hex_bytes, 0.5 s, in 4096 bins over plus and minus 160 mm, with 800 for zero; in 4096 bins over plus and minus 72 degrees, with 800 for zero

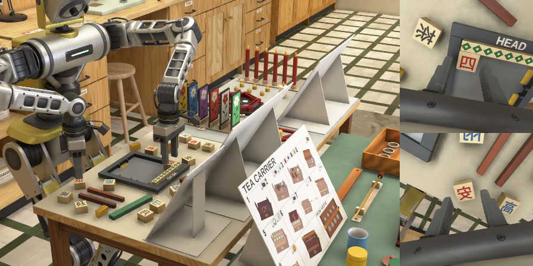R -357 822 1594, 0 100 1, 25 1 -97, 43. L -94 830 1707, 0 100 0, -49 0 -87, 43. Base. Camera 879, 0 40 92, 100 0 0

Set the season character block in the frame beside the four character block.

8008008008008008009CB3F259B7488007FC7849BF800800800
